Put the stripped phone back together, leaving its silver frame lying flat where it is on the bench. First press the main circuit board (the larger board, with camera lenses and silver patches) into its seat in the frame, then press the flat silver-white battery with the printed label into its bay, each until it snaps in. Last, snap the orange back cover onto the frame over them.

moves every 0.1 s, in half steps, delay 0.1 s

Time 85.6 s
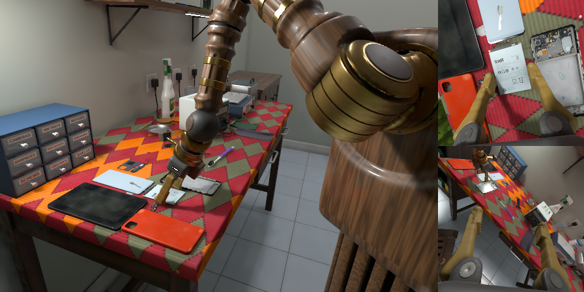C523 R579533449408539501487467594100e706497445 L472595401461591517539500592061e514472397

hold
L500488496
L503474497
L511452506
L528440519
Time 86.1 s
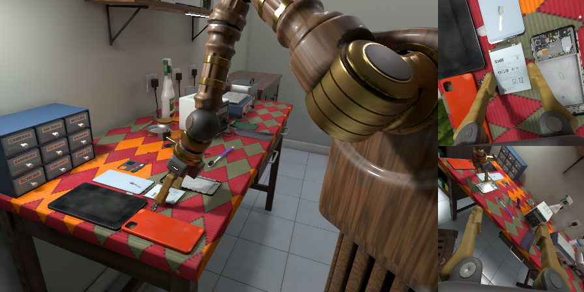C523 R579533449408539501487467594100e706497445 L472594400461591517539500592061e514470396

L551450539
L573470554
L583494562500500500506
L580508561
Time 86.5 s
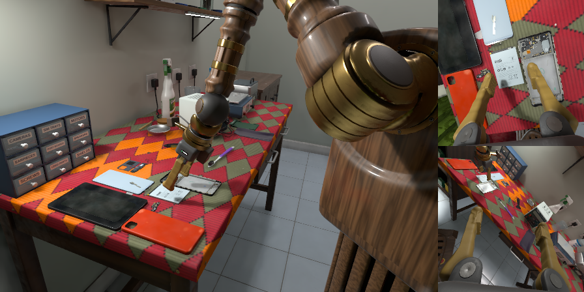C523 R579532449408539501487467594100e706497445 L478586405461591516539500592061e525464396

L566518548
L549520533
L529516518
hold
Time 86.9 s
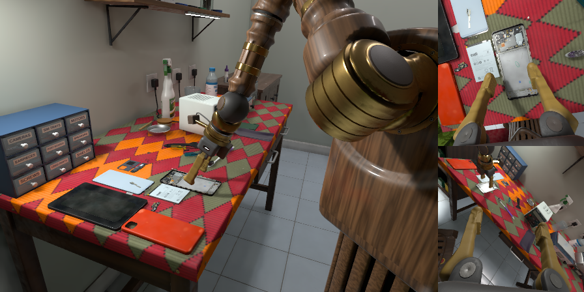C523 R579533449408539501487467594100e706497445 L489588414461591516539500592061e538466401

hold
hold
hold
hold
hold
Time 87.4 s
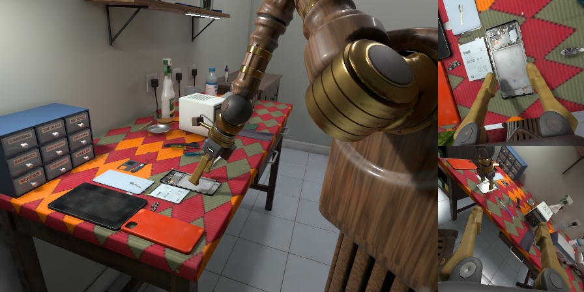C523 R579533449408539501487467594100e706497445 L491589415461591516539500592057e540467402

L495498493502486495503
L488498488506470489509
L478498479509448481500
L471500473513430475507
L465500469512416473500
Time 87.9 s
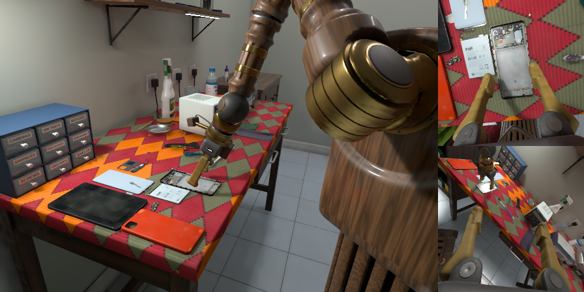C523 R579533449408539501487467594100e706497445 L489589414464592514527496596066e535466400

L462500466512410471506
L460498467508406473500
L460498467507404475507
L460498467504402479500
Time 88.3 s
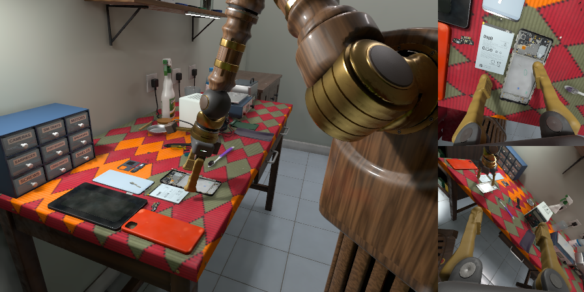C523 R579533449408539501487467594100e706497445 L484589410474596505479489597079e522463394

L460498467500402480506e473534514
L460498467497402484500e488542527
L463496468496406484503e493548534
L469496472495420489500
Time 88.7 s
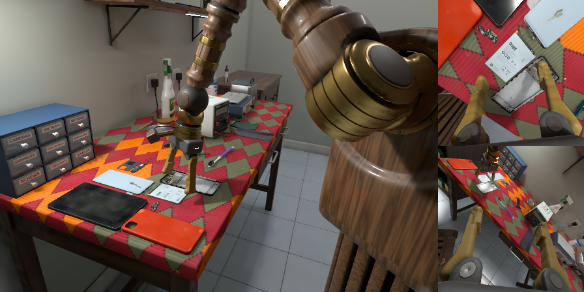C523 R579533449408539501487467594100e706497445 L478589406484599496436493577092e516465393

L475496478495436493500
L485498485497460497500
L492498492497478499500
hold
